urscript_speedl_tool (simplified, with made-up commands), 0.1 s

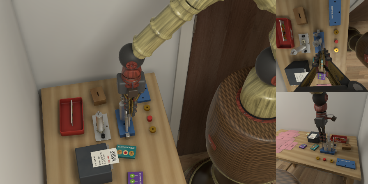R -23 1232 902, -3 100 0, 99 3 16, 2. Camera 1359, 0 78 62, 100 0 0

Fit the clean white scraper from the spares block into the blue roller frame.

speedl(in_tool([0.004, -0.008, 0.000, -0.03, 0.01, -0.01]), a=5)
rq_move(255)
